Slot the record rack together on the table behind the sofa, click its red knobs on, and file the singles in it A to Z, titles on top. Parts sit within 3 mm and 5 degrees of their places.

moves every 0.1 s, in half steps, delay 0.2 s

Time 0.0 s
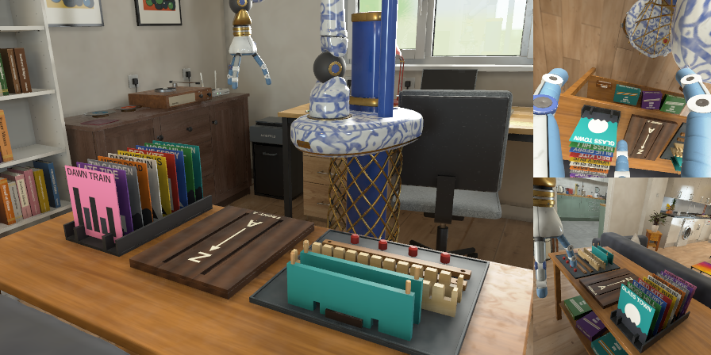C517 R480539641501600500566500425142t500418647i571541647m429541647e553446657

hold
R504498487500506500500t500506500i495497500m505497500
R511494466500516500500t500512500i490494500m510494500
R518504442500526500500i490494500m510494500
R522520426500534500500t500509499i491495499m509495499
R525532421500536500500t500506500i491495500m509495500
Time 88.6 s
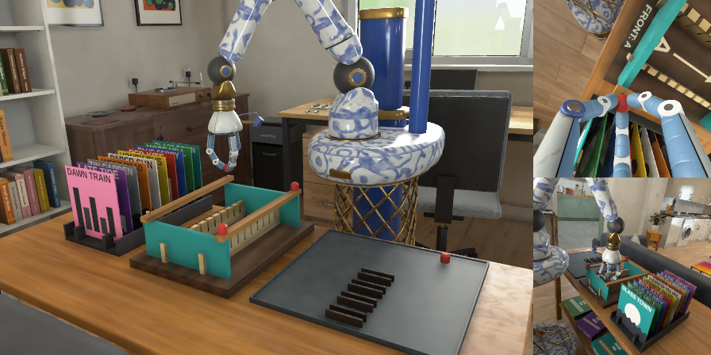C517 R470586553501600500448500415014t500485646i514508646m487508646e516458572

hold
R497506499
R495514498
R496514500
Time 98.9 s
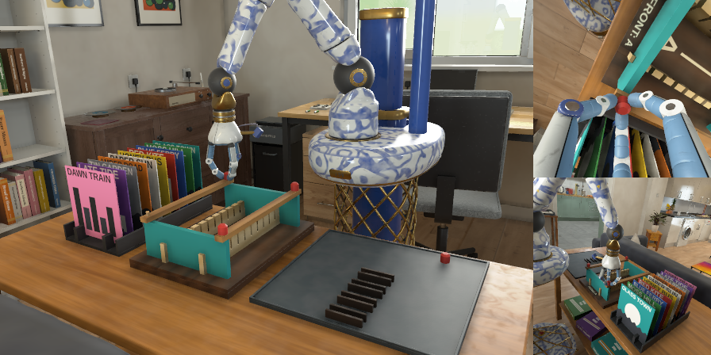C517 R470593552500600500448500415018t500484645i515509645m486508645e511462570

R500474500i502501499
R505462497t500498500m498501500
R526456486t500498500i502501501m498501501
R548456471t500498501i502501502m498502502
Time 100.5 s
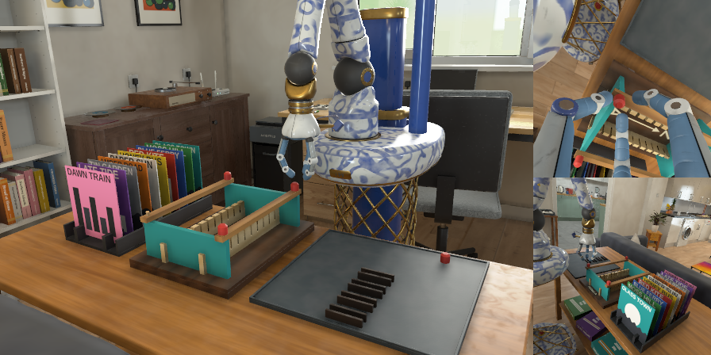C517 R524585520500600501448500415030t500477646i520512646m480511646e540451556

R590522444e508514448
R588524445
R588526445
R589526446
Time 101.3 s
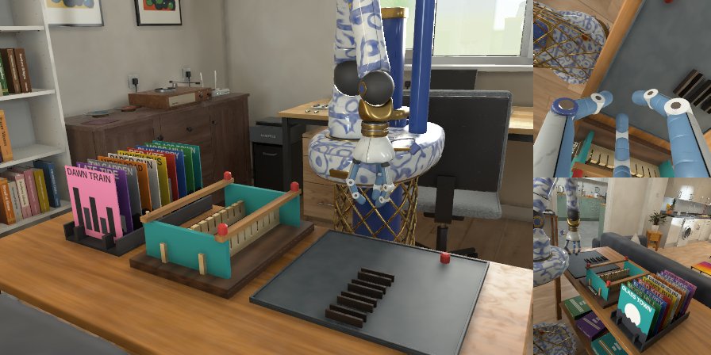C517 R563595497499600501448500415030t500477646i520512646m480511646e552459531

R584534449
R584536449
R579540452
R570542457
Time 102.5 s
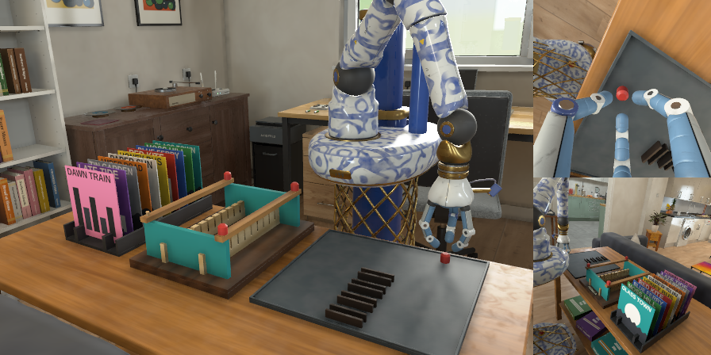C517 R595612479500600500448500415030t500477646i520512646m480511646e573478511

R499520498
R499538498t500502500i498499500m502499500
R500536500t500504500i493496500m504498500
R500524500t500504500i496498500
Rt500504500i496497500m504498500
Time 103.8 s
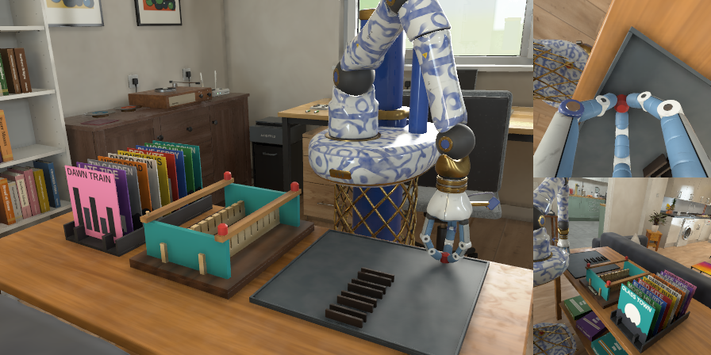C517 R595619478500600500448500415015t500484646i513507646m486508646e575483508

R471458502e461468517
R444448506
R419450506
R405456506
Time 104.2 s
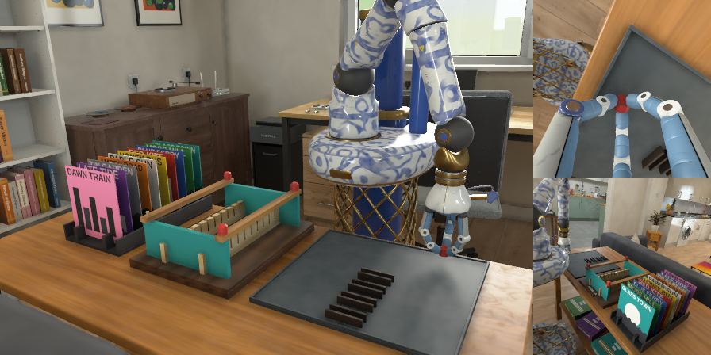C517 R590612478500600500448500415015t500485646i513507646m486508646e568476511

R398462506
R395466508
R395470508
R395472508
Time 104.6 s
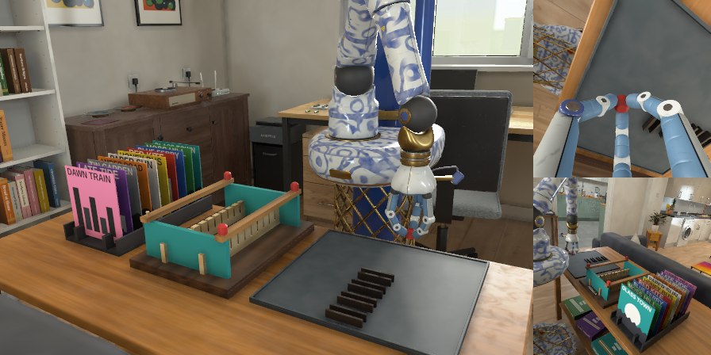C517 R570603480500600500448500415015t500485646i513507646m486508646e552469518

R394472506
R394474506
R394476506
R395478508
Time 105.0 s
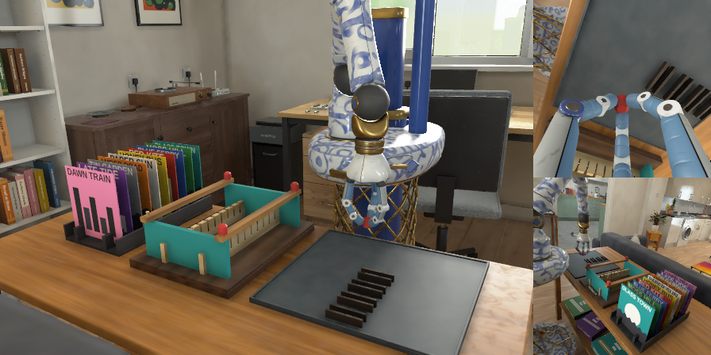C517 R546597481501600500448500415015t500485646i513507646m486508646e538465526

R394478506
R392478507
R392480507
R395480508
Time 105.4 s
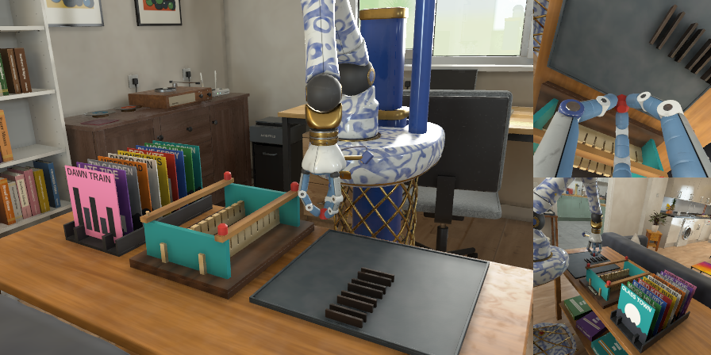C517 R523592482501600500448500415015t500485646i513507646m486508646e527465533

R393482509e451512527
R392484507
R392484507
R392484507
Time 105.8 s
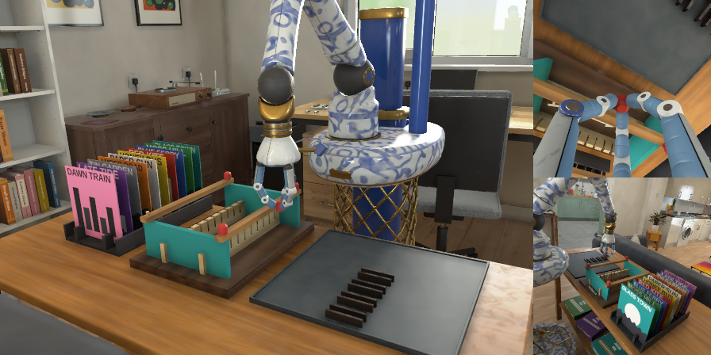C517 R499588484501600500448500415015t500485646i513507646m486508646e516468539

R393486509
R394488506
R394490506
R392492507
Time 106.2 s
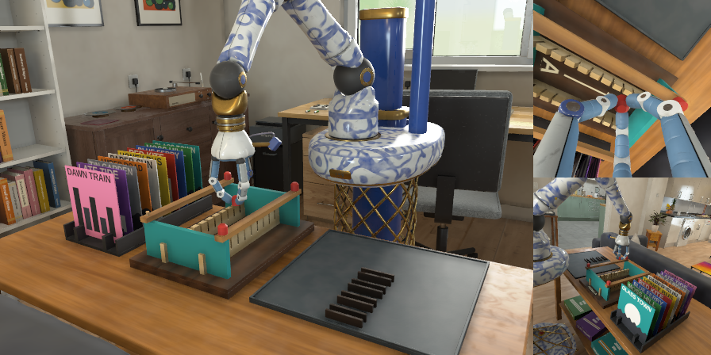C517 R478585485501600500448501415015t500485646i513507646m486508646e509472541

R392496507
R392498507
R396504507
R404508507
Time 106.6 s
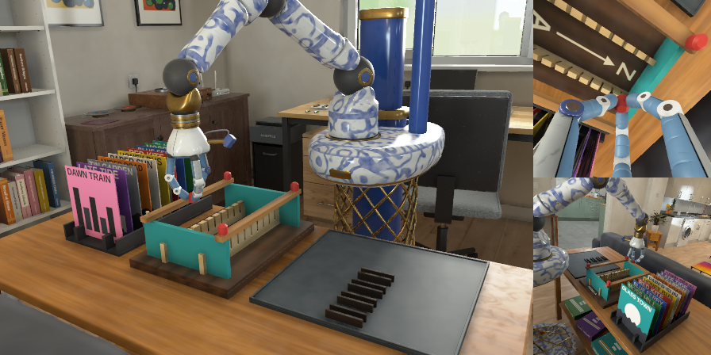C517 R455583486501600500448501415015t500485646i513507646m486508646e499481542

R423514506
R449518503
R475512500
hold
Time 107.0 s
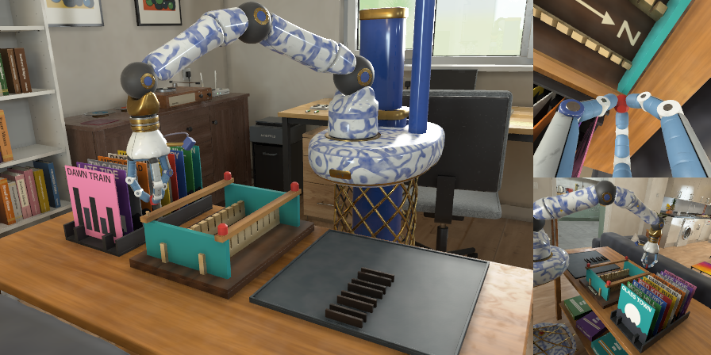C517 R433585488502600500448501415015t500485646i513507646m486508646e489499540

R499500498499500503500
hold
hold
R503506501
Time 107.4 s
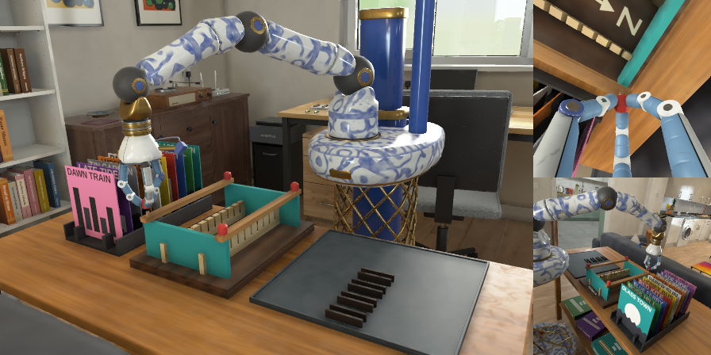C517 R431586488501600500448500415015t500485646i513507646m486508646e489499539

R504512503501500502500
R502516504
R501516502i487493492m515492491
R500510500
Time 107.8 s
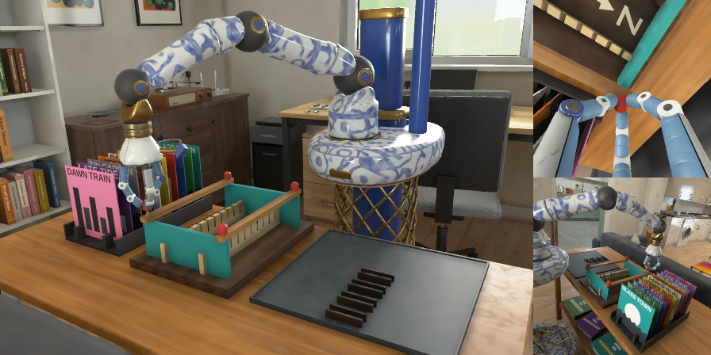C517 R431588488500600500448500415015t500485646i513507646m486508646e489499539

hold
hold
R500502500t500514493i483491490m517490489
R500504500t500521488i474486482m526484481
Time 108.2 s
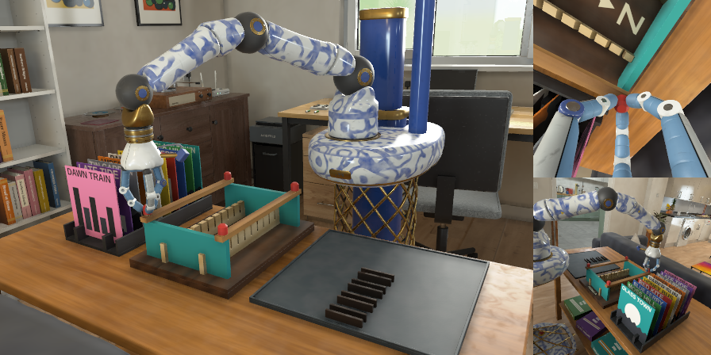C517 R431590488500600500448500415014t500485646i513507645m487508645e489500539

R500508500t500523486i473485480m528483479
R500510500i473485480
R500514500
R500520500
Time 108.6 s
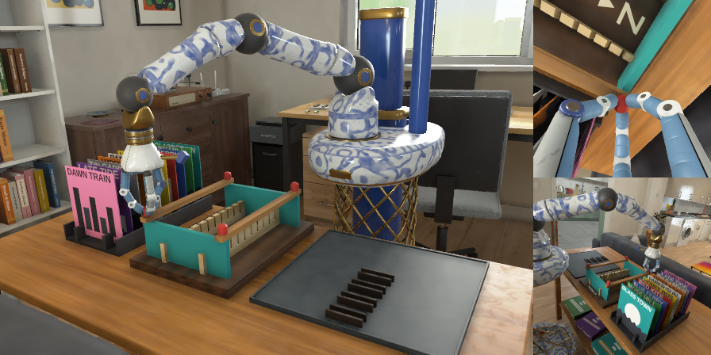C517 R431591488499600500448500415013t500485645i512507645m487508645e489501539

Ri473485480m528483478
R500518500501500497500t500523486i472485479m529483477
Ri470483476m530483476
Rt500524485m530482476
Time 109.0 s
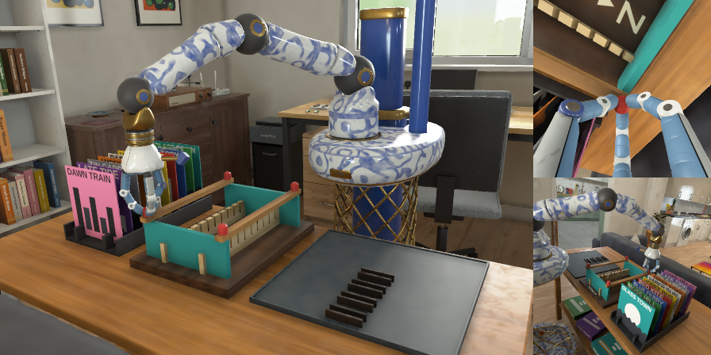C517 R431592488499600500448499415013t500486645i512507645m487508645e489501539

Rt500518489i476487483m524486483
R502512499t500507497i491495496m509495496
R502508499t500499500i500500501m500500501
R500506500t500499500i501501500m499501500
R500502500t500499500i501501500m499501500
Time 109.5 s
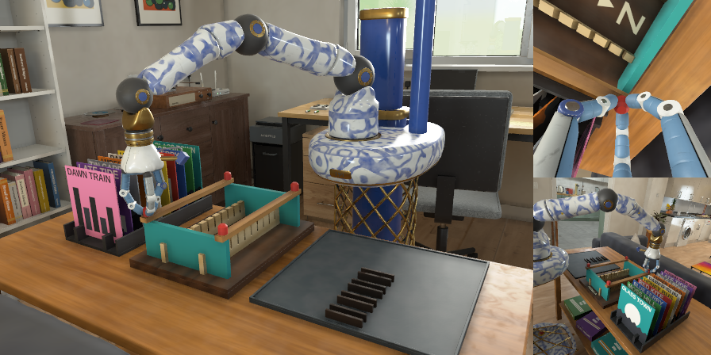C517 R431592488500600500447500415015t500484645i513507645m486508645e489501539

R500496500t500498500i502501499m499501499
R500488500t500497500i503502500m498501500
R500476500t500497499m498501499
R500460500t500500501i500500501m500500501
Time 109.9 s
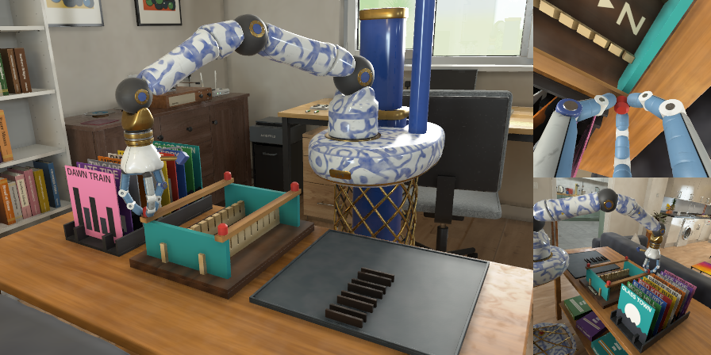C517 R431592488500600500448500415019t500482645i515508645m484510646e489501539

R501430502i498499501m502499501
R500414500m502499501
R500440500t500503501i497499501m503498501
Rt500510496i487493493m513492493
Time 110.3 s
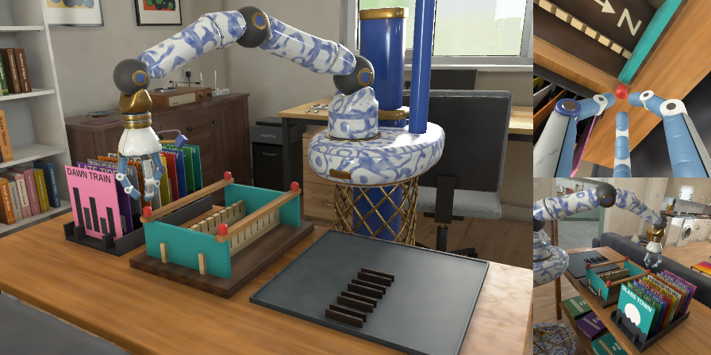C517 R431580488500600500448500415021t500481646i516509646m484510646e490497540

R500500500t500501500i499500500m501499500
Rt500506497i492495496m508495496
Rt500497502i505503503m495503503
R508500498502498499500
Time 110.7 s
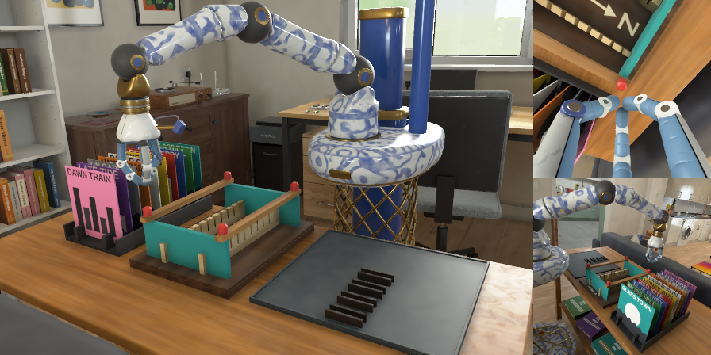C517 R431575488500600500448500415008t500486645i509505644m490506644e491494540

R525502495504494500500
R546502493508490498500e528472480
R564500497511488496500e546458468
R575496507511490496500e562448464
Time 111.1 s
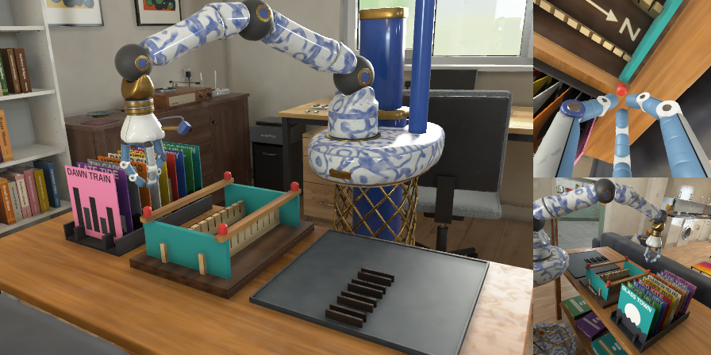C517 R435575488500600502450502413013t500485646i512507646m487507646e492493540

R576486522510494497500e573440467
R571474534508500498500e580438475
R563468541504506498500e580440484
R553464542497510499500e574446494
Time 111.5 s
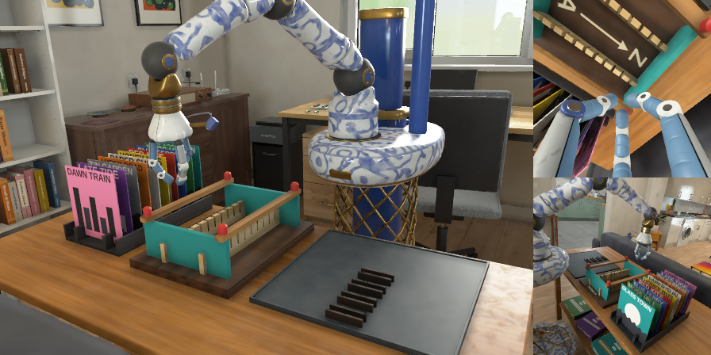C517 R451574491502599510456510411014t500485646i513507646m487508646e506481533

R542464539496512500500e564454501
R532470533495512498500e550466504
R520480521495510498500e532480505
R509492509
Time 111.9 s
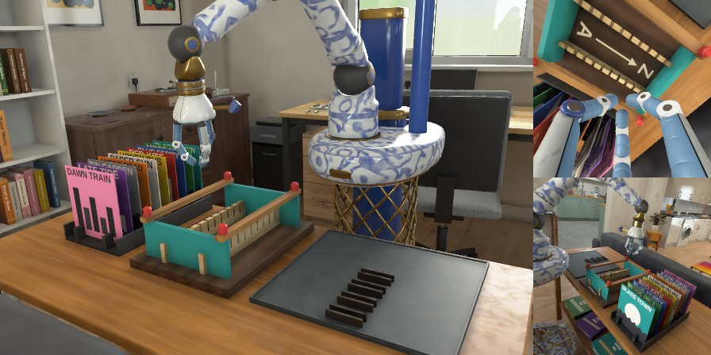C517 R463566500503600506448507415014t500485646i513507646m487508646e524467532

R502498504
hold
hold
hold
B500498500
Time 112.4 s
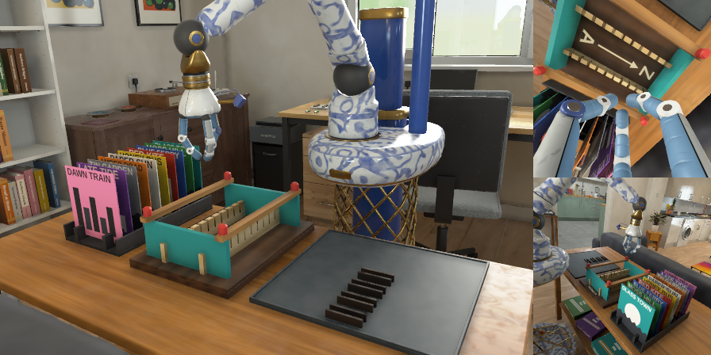C517 R464564501503600505447506416014t500485646i513507646m487508646e526466532

B500492500
B500483501
R498500501 B500474501
B500466501
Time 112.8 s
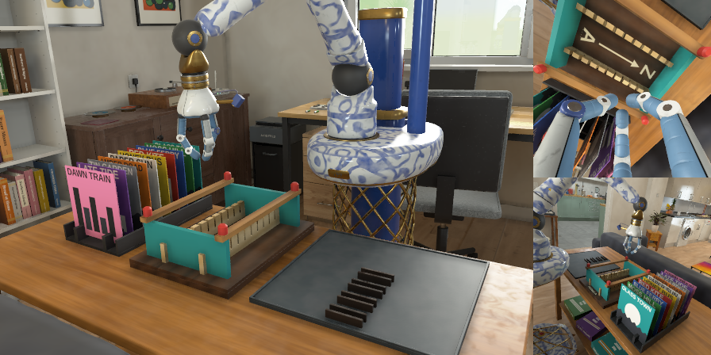C517 R461564503503600505447506416014t500485646i513507646m487508646e523466534

B500459501
B500453501
B500450501
B500446502
